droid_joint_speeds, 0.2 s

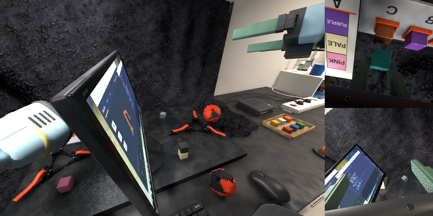R joints 70 74 33 129 83 -81 -138, 429 -408 1183, 96 21 -17, 16 -95 -26, 110. L joints 129 -4 -102 41 -120 44 53, 826 -18 867, 80 -13 -59, 18 98 2, 29. Torso joints 261. Base. Head -31 29. Camera 236 -47 1187, 75 -45 -48, -51 -86 0

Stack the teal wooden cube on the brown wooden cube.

[0.00, 0.00, 0.00, 0.00, 0.00, 0.00, 0.00, 0.00, -0.07, -0.08, 0.00, -0.18, 0.02, -0.07, -0.08, 0.81, 0.000, 0.000, 0.000, 0.00, 0.00, 0.00]
